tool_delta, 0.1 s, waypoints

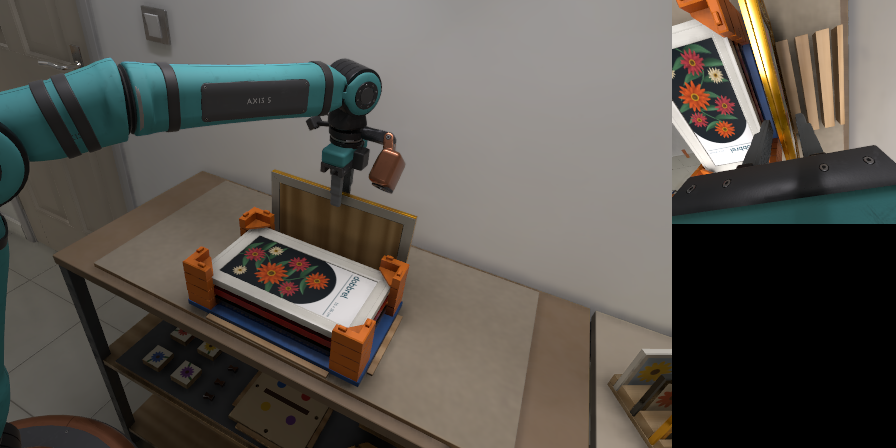R 45 454 751, 0 100 0, 46 0 89, 33. Camera 645, 4 57 82, 100 -8 0

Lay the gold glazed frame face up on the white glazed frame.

R500500498500500499467
